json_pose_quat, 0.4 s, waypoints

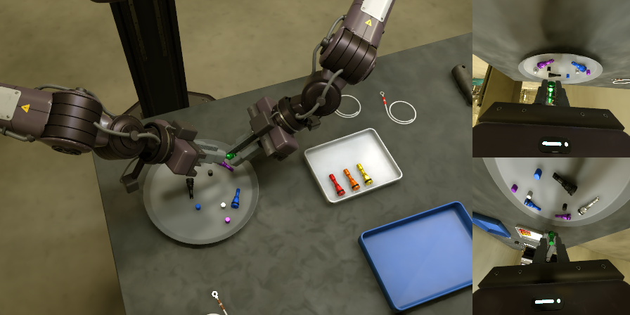R 440 32 98, -1 73 -68, -91 -29 -29, 17. L 439 73 68, 0 -77 -64, 100 0 0, 15. Base. Camera 837 -70 824, -45 17 -88, 32 95 1
{"right": {"position": [0.440, 0.032, 0.098], "rotation": [0.332, -0.771, 0.496, 0.223], "gripper": 0.017}, "left": {"position": [0.439, 0.073, 0.068], "rotation": [0.299, 0.642, 0.639, -0.298], "gripper": 0.015}, "base": [0.000, 0.000, 0.000]}

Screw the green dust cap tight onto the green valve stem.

{"right": {"position": [0.439, 0.031, 0.098], "rotation": [0.398, -0.912, 0.090, 0.046]}, "left": {"position": [0.439, 0.072, 0.069], "gripper": 0.000}}
